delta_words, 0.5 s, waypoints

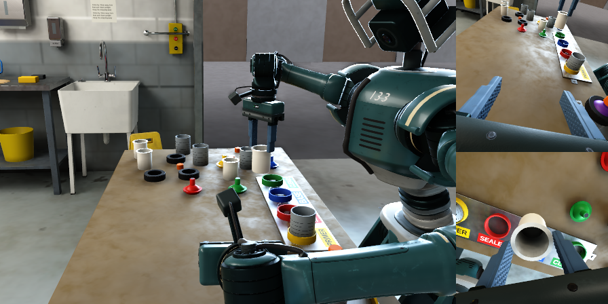R 94 306 1076, 0 100 1, -64 0 77, 56. L 16 328 570, -6 34 94, 100 0 6, 82. Base. Camera 490, 0 29 96, 100 -1 0

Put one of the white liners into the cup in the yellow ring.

R right 82 down 15 near 185 tipaway 0 close 2 L right 0 tipaway 0 B500500500
